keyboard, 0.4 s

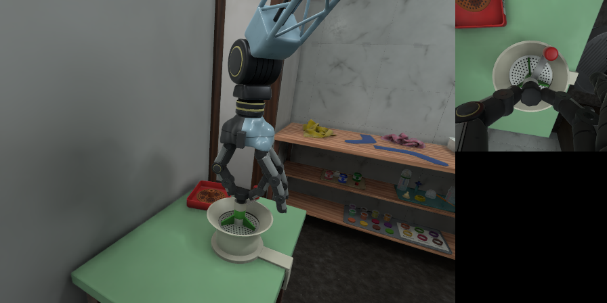R 51 262 490, 0 100 0, 95 0 -30, 25, tips 0 -25 175, 30 95 176, 0 23 177, -30 95 176. Base. Camera 1216, 2 33 94, 100 -6 0

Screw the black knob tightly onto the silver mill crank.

> s1 x2 thumb 0 -29 12 middle 0 44 24
